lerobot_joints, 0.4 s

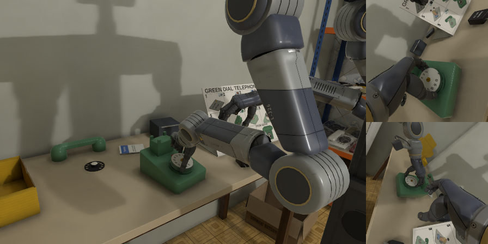R joints -51 -26 31 124 45 -54 -52, 330 -42 192, 30 20 -93, 36 88 30, 63, tips 14 7 125, 24 85 125, 6 86 126, -9 40 66, -21 39 59. L joints -3 -25 1 108 28 -39 -52, 375 137 82, 28 4 -96, -78 59 -20, 71, tips 15 -3 125, 24 -89 126, 6 -90 125, -10 -43 56, -22 -42 51. Torso joints 720. Base. Camera -219 594 489, 75 -57 -34, -59 -81 5
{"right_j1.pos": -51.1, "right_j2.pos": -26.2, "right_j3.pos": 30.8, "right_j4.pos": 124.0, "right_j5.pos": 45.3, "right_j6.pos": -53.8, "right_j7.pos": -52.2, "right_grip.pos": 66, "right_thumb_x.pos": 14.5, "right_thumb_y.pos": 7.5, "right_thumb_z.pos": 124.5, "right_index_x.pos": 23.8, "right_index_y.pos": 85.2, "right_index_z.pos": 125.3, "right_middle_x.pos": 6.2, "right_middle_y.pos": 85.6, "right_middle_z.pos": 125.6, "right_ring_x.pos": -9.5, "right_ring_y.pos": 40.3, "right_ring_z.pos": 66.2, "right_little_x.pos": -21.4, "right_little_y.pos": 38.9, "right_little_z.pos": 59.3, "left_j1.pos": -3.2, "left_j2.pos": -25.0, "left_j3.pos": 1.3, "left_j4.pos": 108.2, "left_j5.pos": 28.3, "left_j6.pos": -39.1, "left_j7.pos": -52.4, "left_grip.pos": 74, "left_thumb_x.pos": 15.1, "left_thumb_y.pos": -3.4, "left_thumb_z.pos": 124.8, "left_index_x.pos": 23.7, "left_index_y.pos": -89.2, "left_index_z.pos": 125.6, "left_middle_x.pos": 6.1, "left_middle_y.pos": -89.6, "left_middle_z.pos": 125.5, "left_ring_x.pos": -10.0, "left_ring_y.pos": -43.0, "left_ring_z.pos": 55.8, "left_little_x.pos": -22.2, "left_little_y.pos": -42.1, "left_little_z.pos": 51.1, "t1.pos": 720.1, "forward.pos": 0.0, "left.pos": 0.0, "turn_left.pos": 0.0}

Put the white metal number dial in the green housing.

{"right_j1.pos": -51.1, "right_j2.pos": -26.3, "right_j3.pos": 30.8, "right_j4.pos": 124.0, "right_j5.pos": 45.2, "right_j6.pos": -53.7, "right_j7.pos": -52.2, "right_grip.pos": 66, "right_thumb_x.pos": 14.5, "right_thumb_y.pos": 7.4, "right_thumb_z.pos": 124.5, "right_index_x.pos": 23.8, "right_index_y.pos": 86.2, "right_index_z.pos": 125.3, "right_middle_x.pos": 6.1, "right_middle_y.pos": 85.8, "right_middle_z.pos": 125.6, "right_ring_x.pos": -9.5, "right_ring_y.pos": 40.3, "right_ring_z.pos": 66.3, "right_little_x.pos": -20.7, "right_little_y.pos": 39.5, "right_little_z.pos": 59.6, "left_j1.pos": -2.7, "left_j2.pos": -24.3, "left_j3.pos": 1.0, "left_j4.pos": 108.4, "left_j5.pos": 27.2, "left_j6.pos": -41.5, "left_j7.pos": -50.8, "left_grip.pos": 59, "left_thumb_x.pos": 16.2, "left_thumb_y.pos": -25.5, "left_thumb_z.pos": 123.8, "left_index_x.pos": 22.3, "left_index_y.pos": -78.2, "left_index_z.pos": 125.7, "left_middle_x.pos": 6.2, "left_middle_y.pos": -78.3, "left_middle_z.pos": 124.4, "left_ring_x.pos": -10.3, "left_ring_y.pos": -42.3, "left_ring_z.pos": 55.9, "left_little_x.pos": -21.8, "left_little_y.pos": -42.2, "left_little_z.pos": 51.1, "t1.pos": 720.1, "forward.pos": 0.1, "left.pos": -0.2, "turn_left.pos": 0.0}
